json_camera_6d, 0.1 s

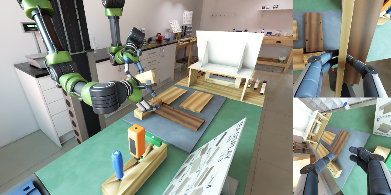R 29 12 615, 67 33 67, 2 89 -46, 35, tips 0 -27 146, 12 26 146, -12 26 146. L -54 -95 798, 24 97 7, -77 24 -59, 8, tips 0 12 144, 12 -13 146, -12 -13 146. Base. Camera 534, -1 -89 -46
{"right": {"position": [0.029, 0.012, 0.615], "rotation": [0.742, -0.322, -0.588, 0.023, 0.889, -0.458], "gripper": 0.035, "thumb": [0.000, -0.027, 0.146], "index": [0.012, 0.026, 0.146], "middle": [-0.012, 0.026, 0.146]}, "left": {"position": [-0.054, -0.095, 0.798], "rotation": [0.589, -0.092, -0.803, -0.770, 0.237, -0.592], "gripper": 0.008, "thumb": [0.000, 0.012, 0.144], "index": [0.012, -0.013, 0.146], "middle": [-0.012, -0.013, 0.146]}, "base": [0.000, 0.000, 0.000]}

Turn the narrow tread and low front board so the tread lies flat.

{"right": {"position": [0.020, 0.010, 0.641], "rotation": [0.673, -0.427, -0.604, 0.169, 0.884, -0.436], "gripper": 0.035, "thumb": [0.000, -0.027, 0.146], "index": [0.012, 0.026, 0.146], "middle": [-0.012, 0.026, 0.146]}, "left": {"position": [-0.006, -0.122, 0.812], "rotation": [0.484, -0.242, -0.841, -0.820, 0.210, -0.532], "gripper": 0.000, "thumb": [0.000, -0.026, 0.116], "index": [0.012, 0.020, 0.127], "middle": [-0.012, 0.021, 0.126]}, "base": [0.000, 0.000, 0.000]}
